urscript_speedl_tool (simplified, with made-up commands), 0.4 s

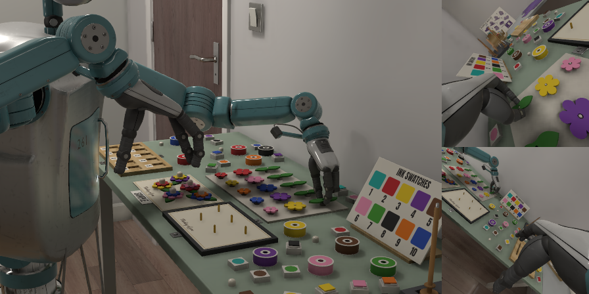R -98 301 993, 0 100 0, 91 0 41, 96, tips 15 -12 123, 21 106 124, 4 106 125. L 242 539 1492, 2 100 -3, -41 4 91, 5, tips 15 -33 124, 15 -61 125, 6 -44 73. Base. Camera 564, 0 27 96, 100 0 0

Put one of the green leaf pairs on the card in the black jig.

right: speedl(in_tool([0.000, 0.000, 0.000, 0.00, 0.00, 0.00]), a=5)
right: rq_move(0)
right: set_thumb([0.000, 0.000, 0.000])
right: set_index([0.000, 0.000, 0.000])
right: set_middle([0.000, 0.000, 0.000])
left: speedl(in_tool([0.028, -0.012, -0.059, 0.00, 0.01, 0.13]), a=5)
left: rq_move(247)
left: set_thumb([0.000, 0.000, 0.000])
left: set_index([0.000, 0.000, 0.000])
left: set_middle([0.000, 0.000, 0.000])
set_base([0.000, 0.000, 0.000])
